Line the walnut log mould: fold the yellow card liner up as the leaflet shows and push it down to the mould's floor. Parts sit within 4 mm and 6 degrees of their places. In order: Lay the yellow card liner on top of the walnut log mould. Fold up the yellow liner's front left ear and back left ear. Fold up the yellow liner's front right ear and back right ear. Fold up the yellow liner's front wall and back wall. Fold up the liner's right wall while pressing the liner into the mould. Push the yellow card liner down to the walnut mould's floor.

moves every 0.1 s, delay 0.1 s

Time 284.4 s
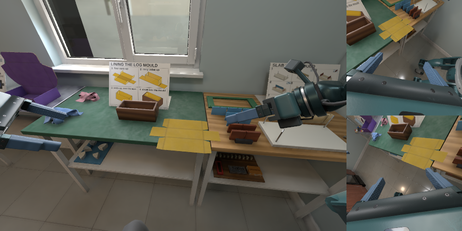C537 R544563326438565544575533557110e631539249 L431562310566566536546502411110e369567233

hold
R500498500 L500498500
R500491500e500491500 L500491500e500491500
R500483500e500482500 L500483500e500482500
R500477500e500479500 L500477500e500478501
R500476500e500481501 L500477500e500480502
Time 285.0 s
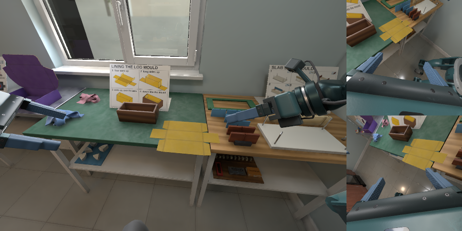C537 R544562326438565544575533557110e631539249 L431561310566566536546502411110e369566234

R500478500e500482501 L500478500e500481502
R500482500e500482500 L500481500e500482500
R500482500e500482500 L500482500e500482500
R500482500e500482500 L500483500e500482500
R500485500e500482499 L500485500e500483499
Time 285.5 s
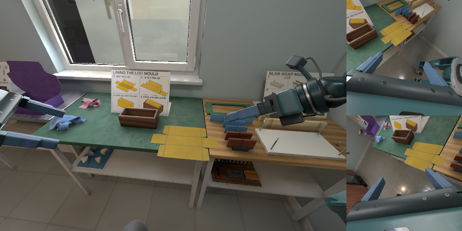C537 R544561326438565544575533557110e631539250 L431560310566566536546502411110e369566234

R500492500e500484498 L500492500e500487496
hold
hold
hold
hold
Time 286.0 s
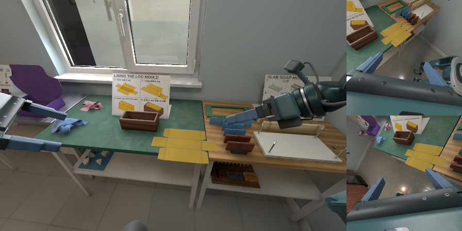C537 R544563326438565544575533557110e631539249 L431562310566566536546502411110e369567233

L500499500
B502502498
B507506495
B514511490
B521516485
B528520480
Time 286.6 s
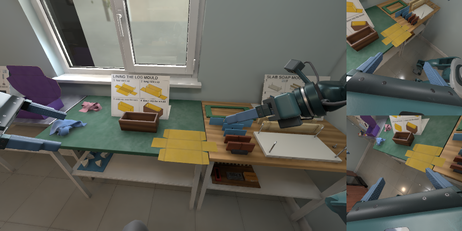C537 R544563326438565544575533557110e629539250 L430562310566566536546502411110e367567235

B533524476
B537528473
B541531470
B544533468
B546534467
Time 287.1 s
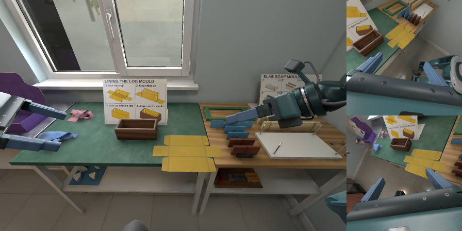C537 R544563326438565544575533557110e628539250 L431562310566566536546502411110e367567237

B546534467
B546533467
B545533467
B543532469
B539529471
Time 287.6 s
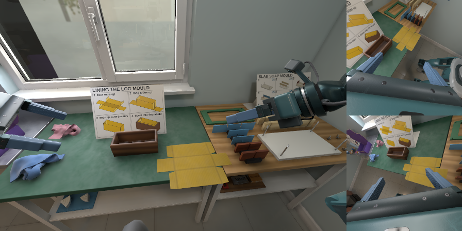C537 R544563326438565544575533557110e629539249 L431562310566566536546502411110e367567236

B535526474
B530523478
B525519482
B519514486
B512509491
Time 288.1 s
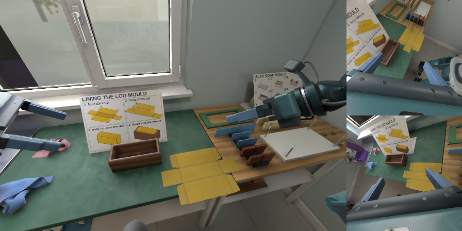C537 R544563326438565544575533557110e630539249 L431562310566566536546502411110e369567234

B505504496
hold
hold
hold
hold
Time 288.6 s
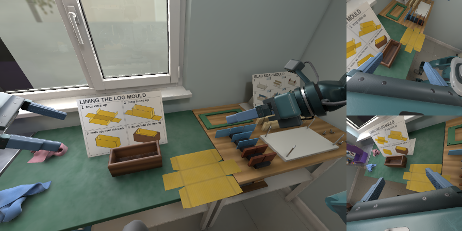C537 R544563326438565544575533557110e630539249 L431562310566566536546502411110e369567233

L508508502499501503490
L517517505498501506500
L527526508496502509500
L534533510495503512500
L537536511495503513500
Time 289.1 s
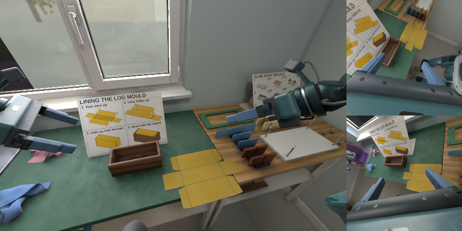C537 R544563326438565544575533557110e631539249 L439571313559574531544502410100e373570244

L537536511495503513500
L536535510495503513500
L536535510495503513500
L536535511495503513500
L536535511495503513500
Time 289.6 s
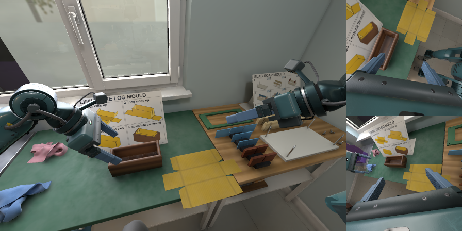C537 R544563326438565544575533557110e631539249 L460591319541589519537503407100e388574266

L535535510495503513500
L535534510495503513500
L535534510495503513500
L535534511495503512500
L535534511495503512500
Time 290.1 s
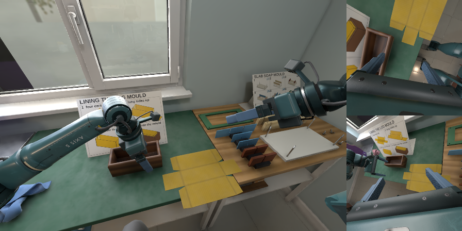C537 R544563326438565544575533557110e631539249 L480610325518598508531502405100e411575283

L534532510496503512500
L528526508497502510500
L520518506498502507500
L510509504499501503500
hold
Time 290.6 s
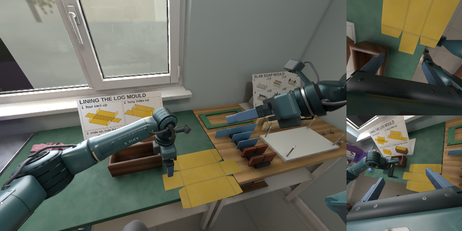C537 R544563326438565544575533557110e630539249 L495624329500600500526500403100e431575290

hold
hold
L502508494500501500496
L503517489500502500500
L502523491
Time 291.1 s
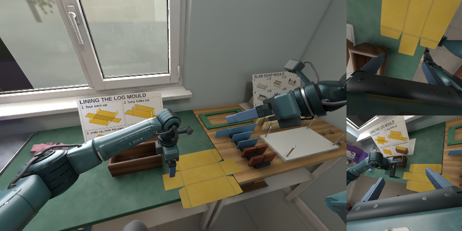C537 R544563326438565544575533557110e631539249 L495627328500600500525500403100e431577289

L501526496
L500529499
L500529500
L500529500
L500528500
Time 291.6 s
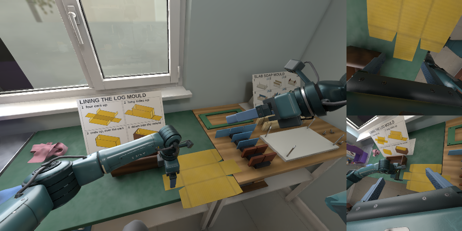C537 R544563326438565544575533557110e631539249 L496642326500600500525500403096e432583286

L500523500
L500516500
L500508500
L500503500
hold
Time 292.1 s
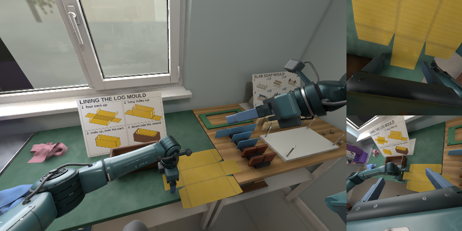C537 R544563326438565544575533557110e631539249 L496651326500600500525500403096e434586285

hold
hold
L500502500
L500505500
L500506500
L500505500
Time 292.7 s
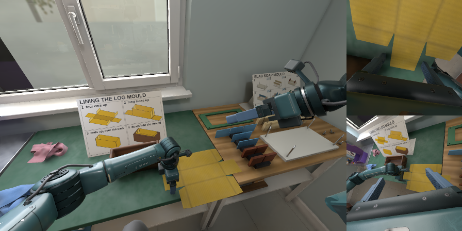C537 R544563326438565544575533557110e631539249 L496653326500600500525500403096e434586285

L500500500
hold
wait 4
L500501500
L500502500500500500460
hold
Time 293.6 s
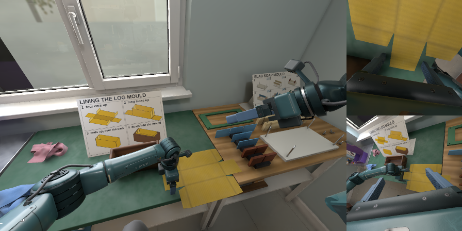C537 R544563326438565544575533557110e631539249 L496653326500600499525499403095e434586285

hold
hold
hold
hold
hold
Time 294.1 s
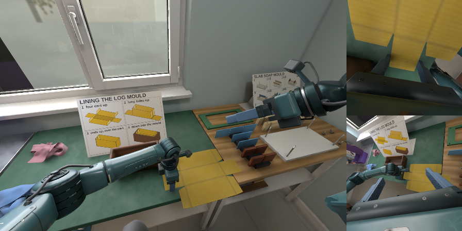C537 R544563326438565544575533557110e631539249 L496653326501600500525499403070e434586285

hold
hold
L500503501
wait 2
R496503503501497500470 L497498493501500498500
R491506506502494499500 L496494486502500495500
R486509510502491499500 L496490484502500493500
R483511512503489499500 L496489484501501493500
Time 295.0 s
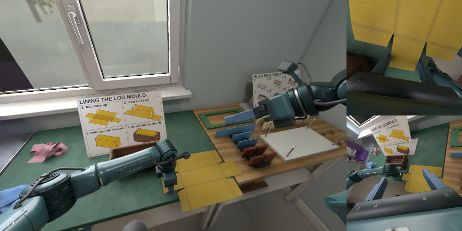C537 R540565328435564540570531564086e630540255 L495650321507600502525501403070e426588282

R482513513503488498500 L495488482501501491500
R482513513504487498500 L494485479502500489500
R482513512504487498500 L493482478503500488500
R482512512503488499500 L495480481502500488500
R483512513503488499500 L498474488501500490500
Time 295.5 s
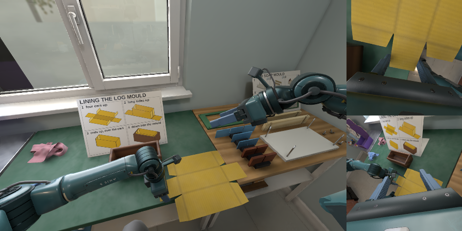C537 R530572335429564528554524581080e627547272 L492641311527596507524500403070e409589274

R483513513504487498500 L499468495501500493500
R482513512504487498500 L498465500501500495500
R482512512504488499500 L495467503501500495500
R483512513503488499500 L485478511
R483513513503488498500 L474490518500500499500
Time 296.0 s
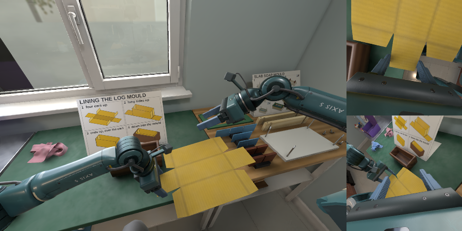C537 R520579342425565514532517593080e619554287 L488625312536593509524500403070e402584273

R482513513504488498500 L468497522
R482513512504487499500 L465499524
R483513512504487499500 L465500524
R484513513504488498500 L465500524500499499500
R483512513503488498500 L464500524
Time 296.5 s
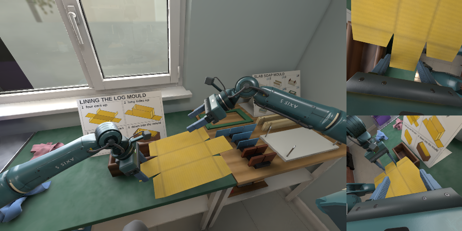C537 R510587349425567500509510599080e608561300 L469624324537593509525499403070e394580269

R483512512503488498500 L464499524
R483513513504488498500 L465499524
R484513513504488499500 L465500524
R484513513504488499500 L464500524501499500500
R484513512504488498500 L466500523
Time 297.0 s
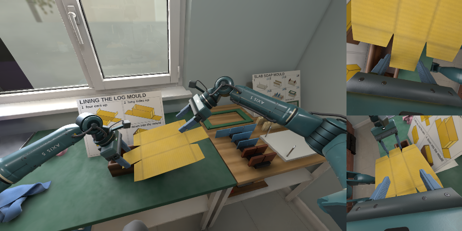C537 R501594356429569487485503599080e594566310 L449624337537593509525500403070e390576268

R487510510503490498500 L473500519
R491507507502493499500 L481499514
R496504504 L490499507
R499501501
hold
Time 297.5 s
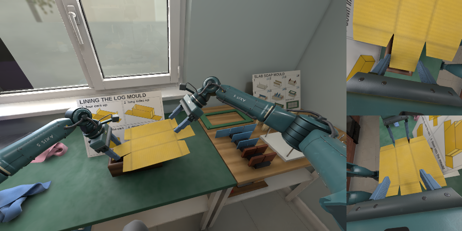C537 R496597359432571482474500597080e586567315 L440624344537593510526500403070e391575269

R500500500500500500500
hold
R498500500 L499500500
R491502498 L496501499499500501500
R483506496e492500504 L491502499
R473510494 L485504498500500501500
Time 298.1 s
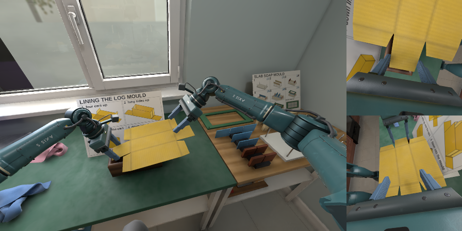C537 R493598358432571482474500597080e584567315 L439624343536593509526500403070e390574269

R465512493 L480505497500500502500
R461513492500501500500 L479505497499501502500
R461513492 L479505497499501502500
R461513492 L479505497500500503500
R461513491 L478505496499500503500
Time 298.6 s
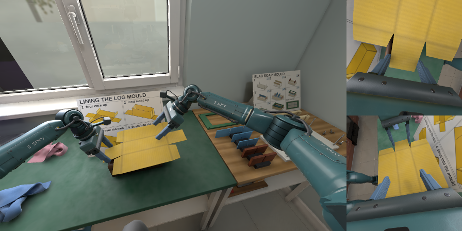C537 R474605354432571482475500597080e570570319 L428627342532594508525500403070e387574265

R461513491 L479505497499500502500
R462514492500501500500 L480504497500501502500
R465514493 L480505497500501503500
R468515493 L482505497499500503500
R479518495 L488506498499500503500
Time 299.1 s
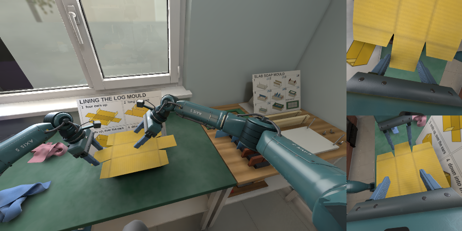C537 R453612349432571482475500597080e554574320 L417630340527596507524500403070e385573263

R490522498 L494507499499500503500
R497524500 L498507500499500503500
R499524500 L500507500499500504500
R501520500 L500505500
R501514500 L501503500500500502500
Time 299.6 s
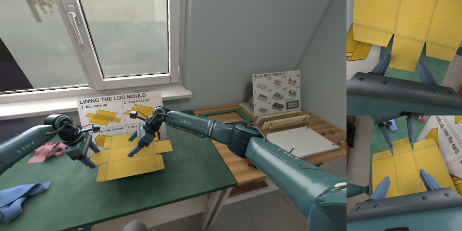C537 R449624348432571483476500597080e550579317 L414633340521598505524500403070e386573264

R500507500 L500502500
R500502500500501500500 L500501500
R500500500
hold
hold
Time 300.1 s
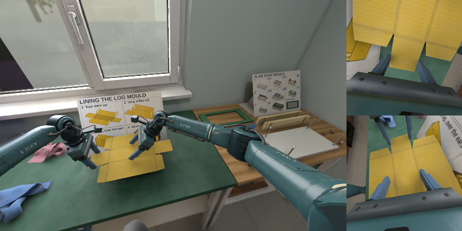C537 R449627348431571483477500597080e550580317 L414634340520598505524500403070e386573264

R498501501
R496502502
R495503502
R496503502
R497504502
R499505501
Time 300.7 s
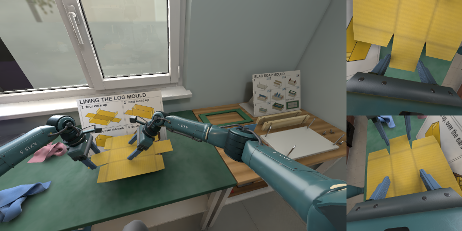C537 R447629349431571483476500597080e547580317 L414634340520598505524500403070e386573264

R500505500
R500505500
R501507500500500500500
R500500500 L500500500
hold
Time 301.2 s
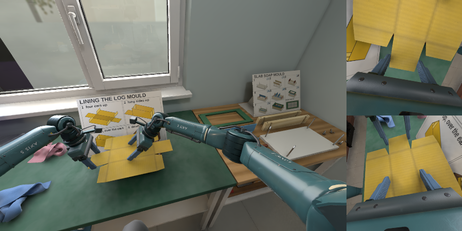C537 R447630349431570483476500597080e547581316 L414634340520598505524500403070e386573264

hold
hold
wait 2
R501503500 L500500500500500500533
R501506500 L501500500500500499500
L505502501502500492500
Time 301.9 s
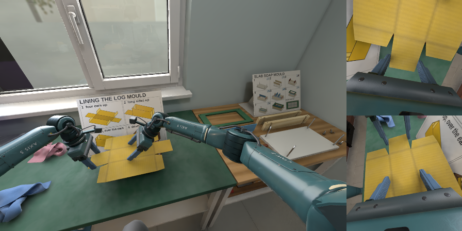C537 R447630349431570483476500597080e547581316 L414634339520598505524500403077e386573264

R501506500 L509505503504500485500
L511506504504500482500
L511505504504500482500
L512504503505500481500
L511502502505500481500
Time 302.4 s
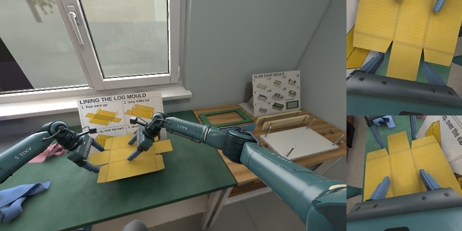C537 R447630349431570483476500597080e547581316 L419636341547587511524500403103e386580260

L506491502504500482500
R501506500 L504479502504500483500
L508476503503500490500
L515481504
L523488506
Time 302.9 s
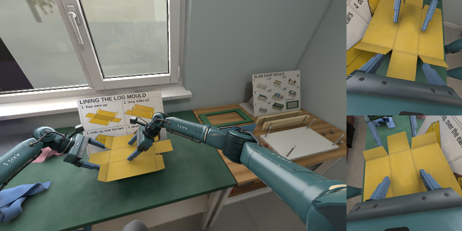C537 R447630349431570483476500597080e547581316 L424629342568571517524500403103e385581258

L528496507
L524503506
L516507504
L508505502
L503503501
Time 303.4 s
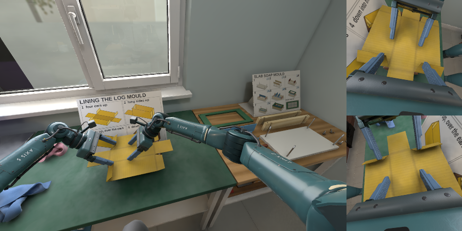C537 R447630349431570483476500597080e547581316 L435628345568571517524500403103e388583261

hold
hold
hold
hold
hold
L499502501
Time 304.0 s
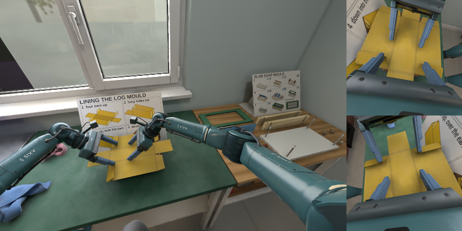C537 R447630349431570483476500597080e546581316 L435628345568571517524500403103e388583261

hold
hold
hold
L493497498
L484494496
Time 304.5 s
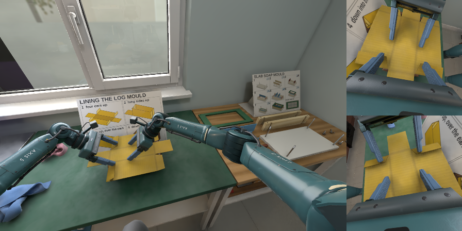C537 R447630349431570483476500597080e546581316 L434628344568571517524500403103e388583261

L476499494
R501505500 L473506494500500499500
R501498500 L482506496
R503492500500500499524
R517490504 L505500502
